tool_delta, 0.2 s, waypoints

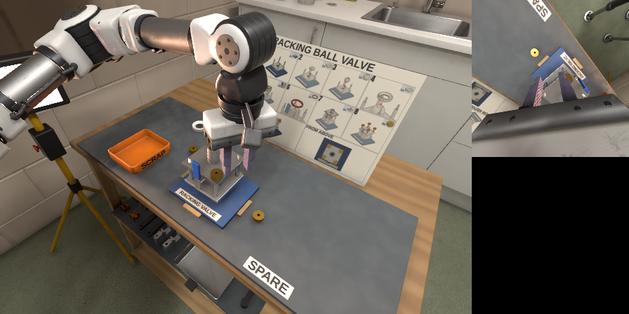R 18 337 334, 1 100 0, -93 1 -38, 32. Camera 504, 3 69 73, 100 -5 0

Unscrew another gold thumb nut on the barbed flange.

R482526500499499515500
